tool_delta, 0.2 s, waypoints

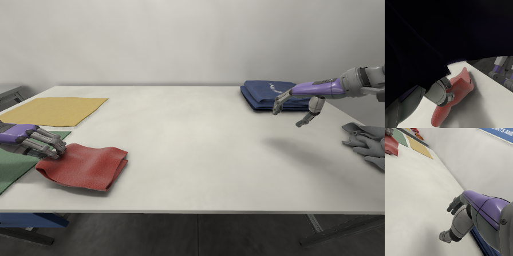R 305 235 336, -6 99 12, -64 -13 76, 56, tips 15 11 124, 21 82 126, 4 82 125, -13 82 122. L -411 307 235, 48 88 1, -88 48 0, 9, tips 17 -40 122, 20 -62 124, 4 -65 125, -13 -60 122. Base. Head 0 40. Camera 1167, 0 64 77, 100 0 0

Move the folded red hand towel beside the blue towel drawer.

R500500500500500500501t500500500i500499500m500500500r500500500 L499517502504500500491t499489496i500509497m500505498r500499500 B500500500
